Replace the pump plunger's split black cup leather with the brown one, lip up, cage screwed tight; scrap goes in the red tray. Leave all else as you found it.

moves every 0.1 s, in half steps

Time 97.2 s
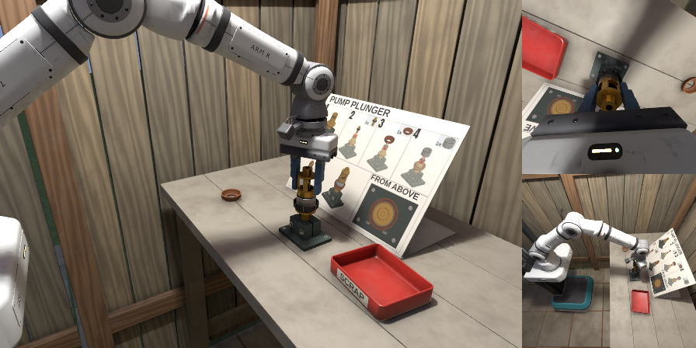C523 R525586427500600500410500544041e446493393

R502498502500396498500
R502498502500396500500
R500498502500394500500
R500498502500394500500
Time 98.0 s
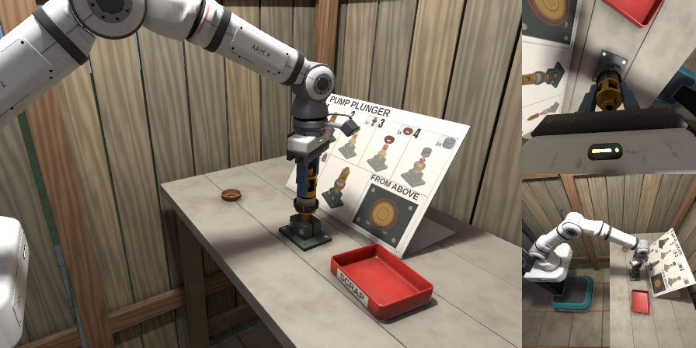C523 R525586427500600500455500411041e446493393

R500498502500394500500
R498498500500402500510
R498498500500438500500
hold
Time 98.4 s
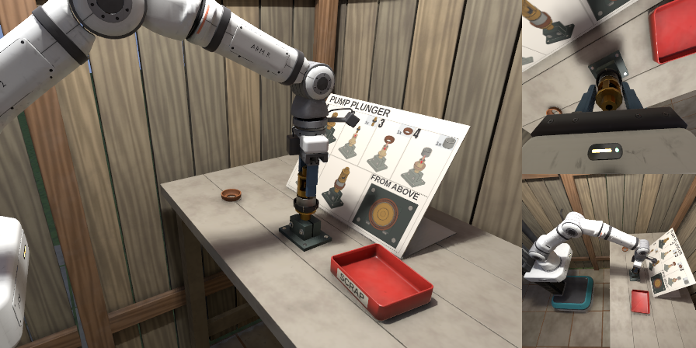C523 R525586427500600500519500402051e446493393

R500500500
hold
hold
hold
R500500500500546500500
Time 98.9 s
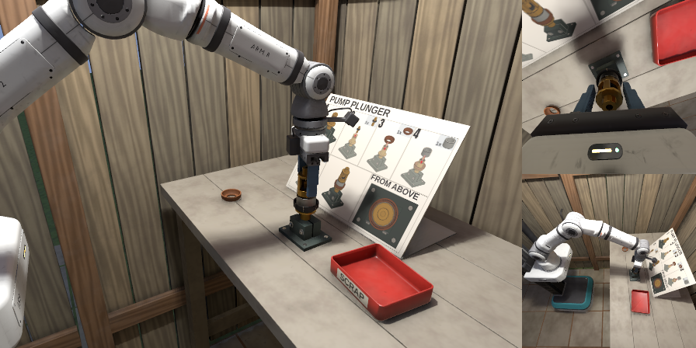C523 R525586428500600500520500402051e446493393

R500500500500592500500
R500500500500610500500
R500500498500612500500
R500500498500614500500
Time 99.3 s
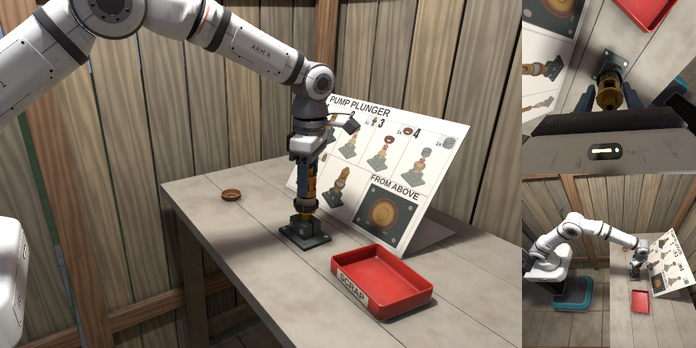C523 R525586427500600500448500415051e446493393

R500498500500612500500
R500498500500612500500
R498500500500612500500
R498500500500612500500
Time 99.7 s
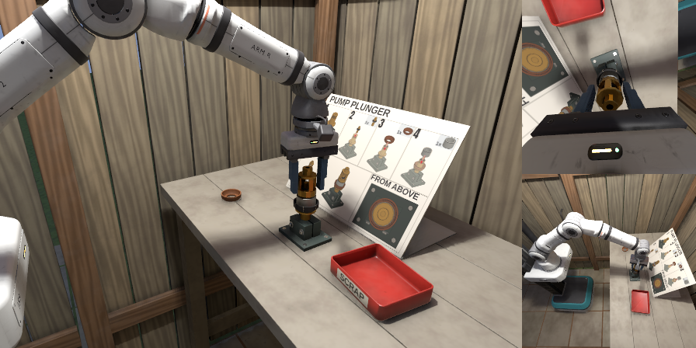C523 R525586427500600500402500482051e446493393

R500498500500612500500
R500498500500612500500
R500500500500612500500
R500500500500612500500
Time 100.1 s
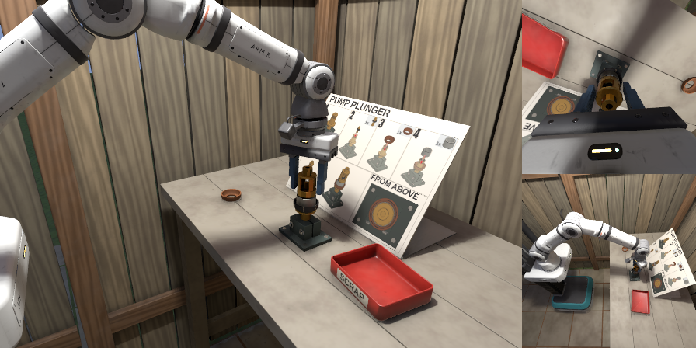C523 R525586427500600500420500561051e446493393

R500500500500612500500
R500500500500612500500
R500500500502612500500
R498498500502614500500
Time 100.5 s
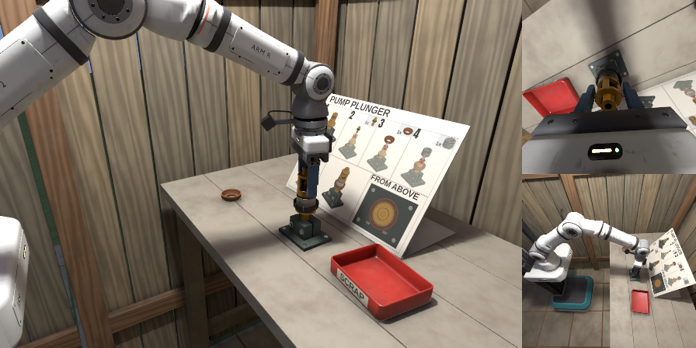C523 R525586428500600500492500600051e446493393

R498498498500614500500
R500500500500612500500
R500500500500612500500
R500500500500612500500
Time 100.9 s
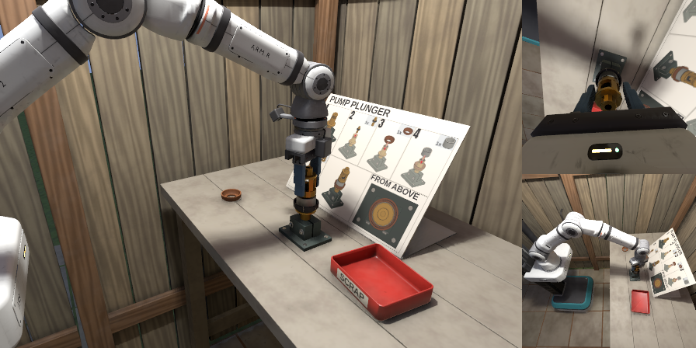C523 R525586428500600500569500572051e446493393

R500498500500612500500
R500500500502612500500
R500500498502612500500
R500498498500612500500
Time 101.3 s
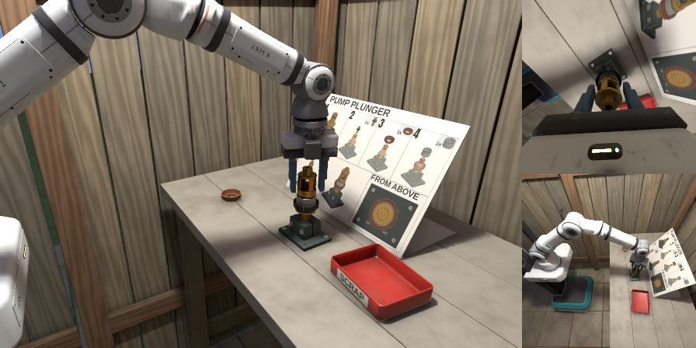C523 R525586427500600500600500498051e446493393

R500498500500612500500
R498500502500612500500
R498500500500604500500
R500500500500566500500
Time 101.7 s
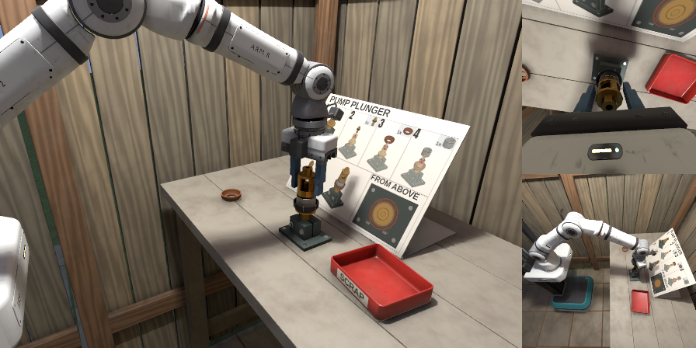C523 R525586428500600500567500426051e446493393

R500500500500524500500
hold
R500498498500500500479
hold
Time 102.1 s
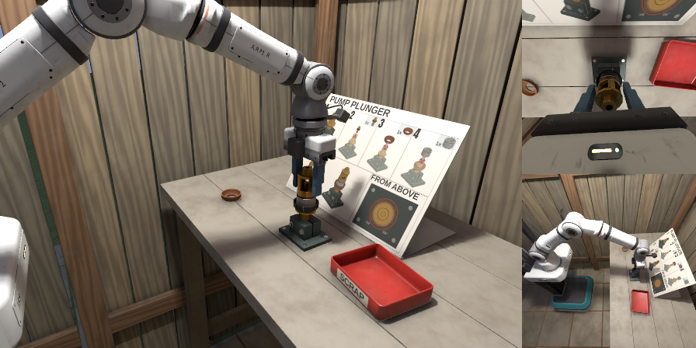C523 R525586428500600500558500419051e446493393

hold
hold
R500500500
hold
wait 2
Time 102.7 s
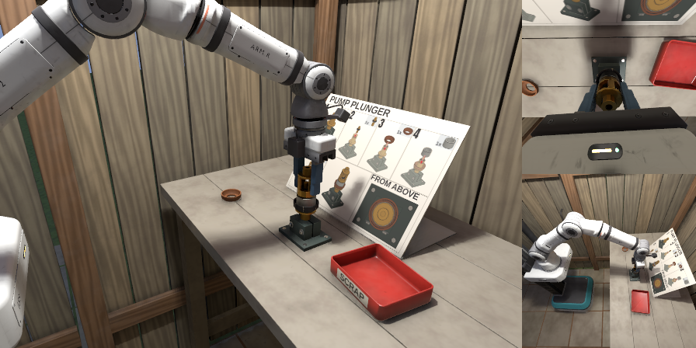C523 R525586427500600500558500419041e446493393

R500500500500454500500
R500500500500406500500
R500500500500388500500
R500500500500388500500
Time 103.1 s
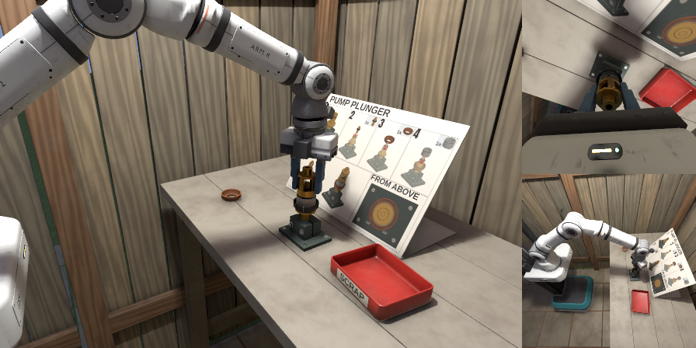C523 R525586427500600500592500461041e446493393

R500500500500388500500
R500500500500388498500
R502500500500388498500
R502500500500388498500
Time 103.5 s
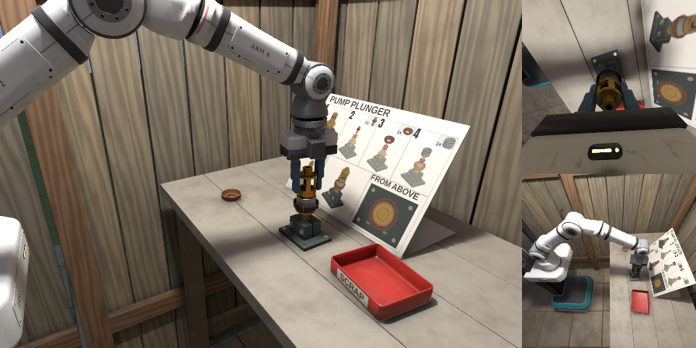C523 R525586427500600500595500532041e446493393

R502500500500388498500
R502500500500388498500
R502500500500388498500
R502500500500388498500
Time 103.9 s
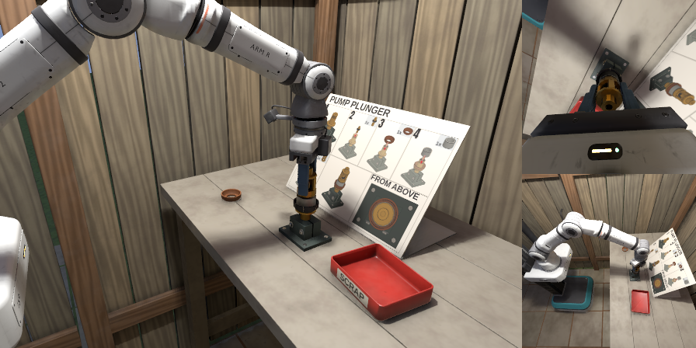C523 R525586427500600500530500595041e446493393

R502500500500388498500
R502500500500388498500
R502500500500386500500
R502500500500386500500
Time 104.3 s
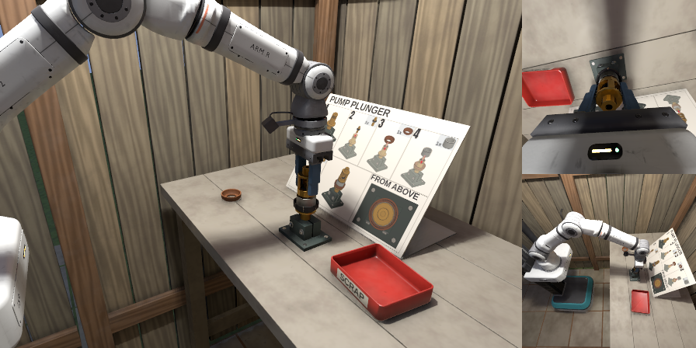C523 R525586427500600500449500586041e446493393

R502498500500388500500
R502498502500388500500
R502498502500388500500
R502496502500388500500
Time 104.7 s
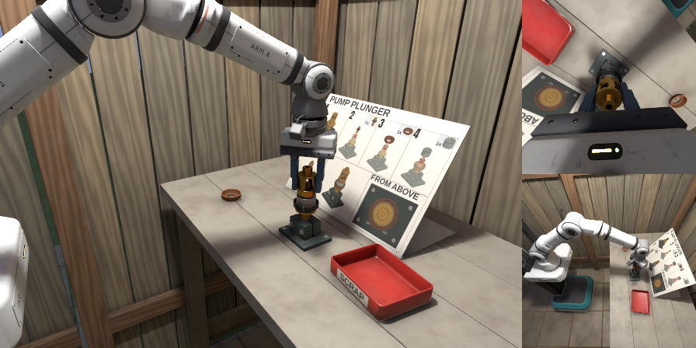C523 R525586427500600500402500520041e446493393

R500496502500388500500
R500496502500388500500
R500494502500388500500
R500494502500388500500
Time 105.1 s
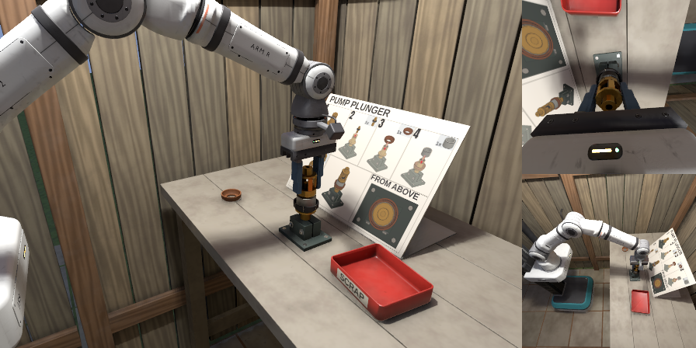C523 R525586427500600500419500441041e446493393

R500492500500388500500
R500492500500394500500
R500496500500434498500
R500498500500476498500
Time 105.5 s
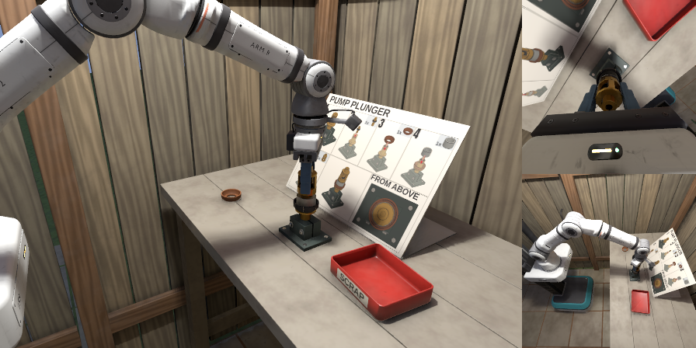C523 R525585427500600500476500403041e446492393

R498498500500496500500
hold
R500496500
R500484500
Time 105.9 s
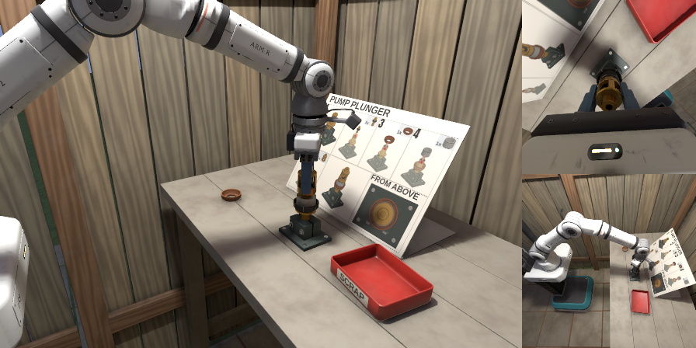C523 R525584428500600500478500402041e446492393

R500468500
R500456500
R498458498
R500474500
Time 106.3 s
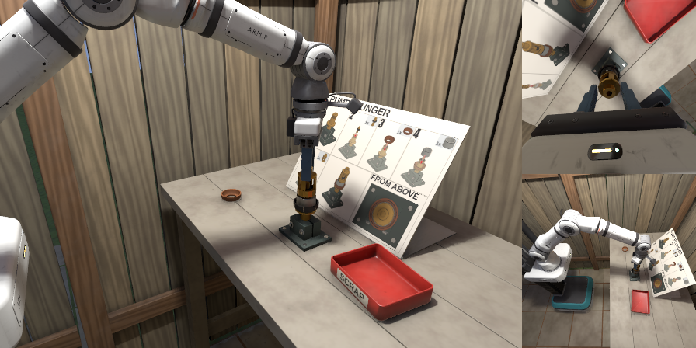C523 R525576427500600500478500402041e444490392

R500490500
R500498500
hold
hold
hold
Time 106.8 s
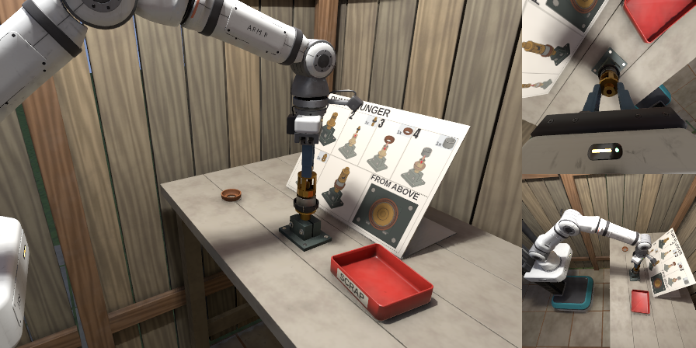C523 R525576427500600500478500402030e444490392

hold
R500500500500500500525
hold
hold
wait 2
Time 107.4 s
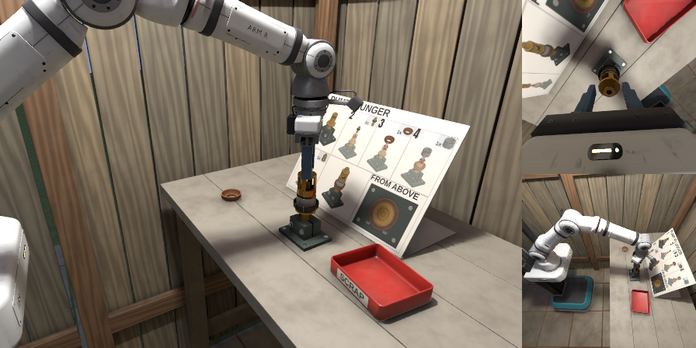C523 R525576427500600500478500402053e444490392

hold
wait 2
R500506500
R500530500
R500556500
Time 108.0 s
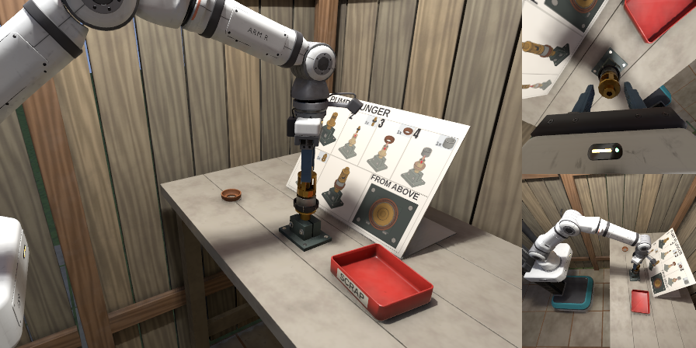C523 R525579427500600500478500402055e444491392

R500554500
R500526500
hold
hold
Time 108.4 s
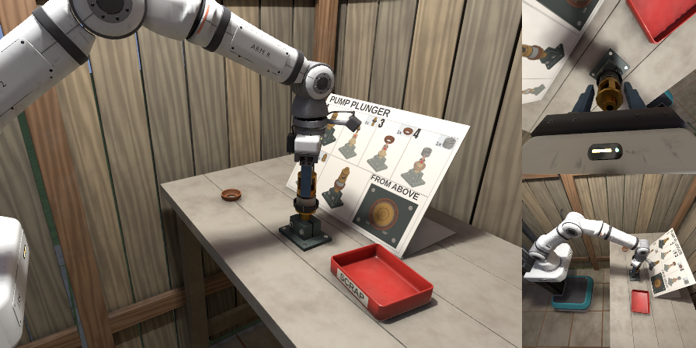C523 R525586428500600500478500402055e446493393

hold
R500500500500500500475
hold
hold
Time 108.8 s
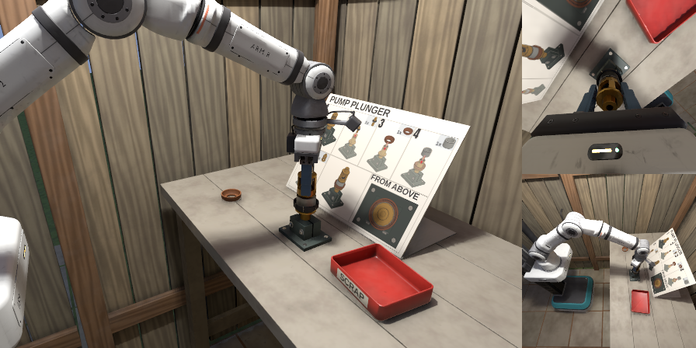C523 R525586427500600500478500402041e446493393

hold
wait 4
R500494500
R500490500
R500488500
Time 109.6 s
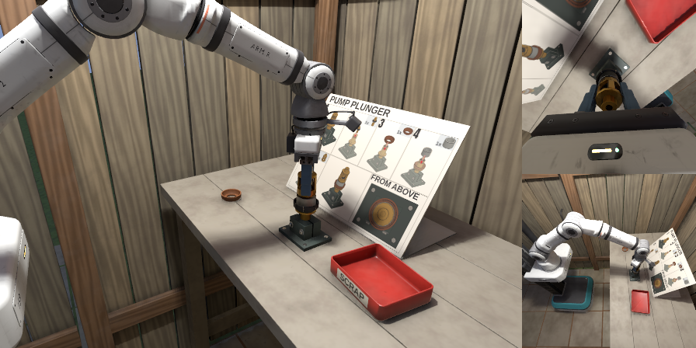C523 R525586427500600500478500402041e446493393

R500484500
R500470500
R498462500
R500464500
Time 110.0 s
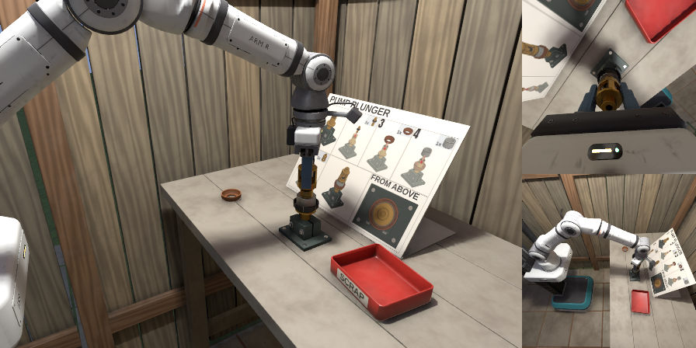C523 R525581427500600500478500402041e445491393

R500464500
R500476500
hold
hold
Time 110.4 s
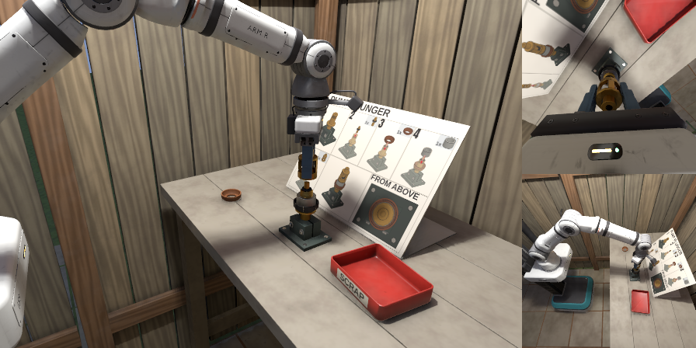C523 R525576428500600500478500402041e444490392

R494488505500508500500
R487480511500518500500
R473490531500526500500
R463512550500530500500
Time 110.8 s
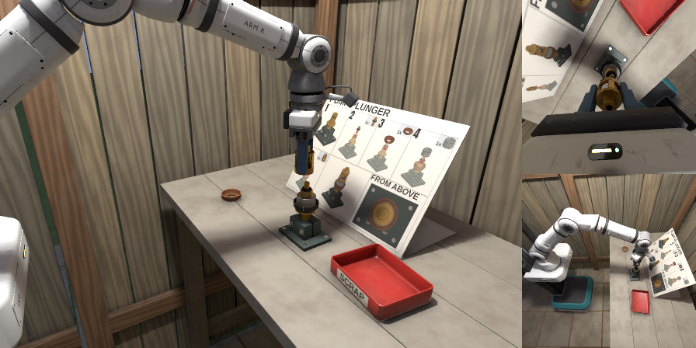C523 R524574429500600500469500405041e442488393

R459532565500530500500
R457544569502530500500
R461556567502532500500
R466564558500532500500
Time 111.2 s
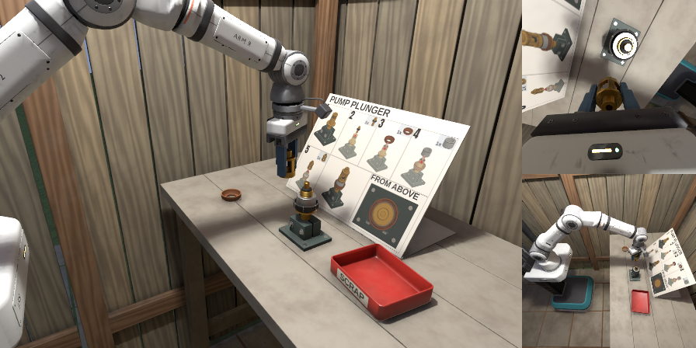C523 R514583445500600500446500416041e440491401

R473572547500532500500
R478574537500534500500
R485574526502534500500
R490574517502534500500
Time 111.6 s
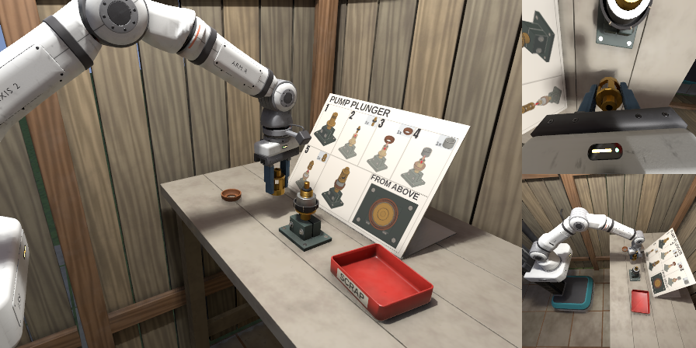C523 R510600454500600500426500432041e441498408

R495566509500530500500
R498554504500524500500
R500538502
R500526500500504500500
